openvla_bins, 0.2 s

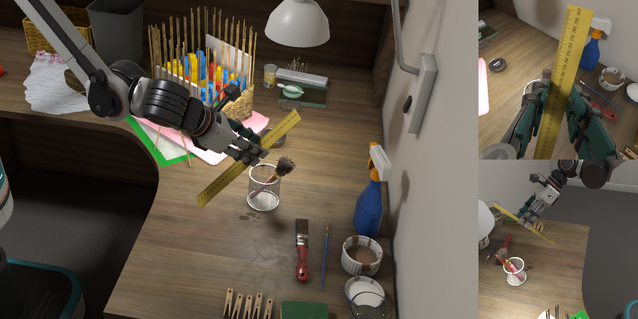R 26 -24 1114, 62 30 72, 35 72 -60, 33. Camera 1661, 4 -79 -61

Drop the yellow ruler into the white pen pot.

133 110 130 136 133 101 64
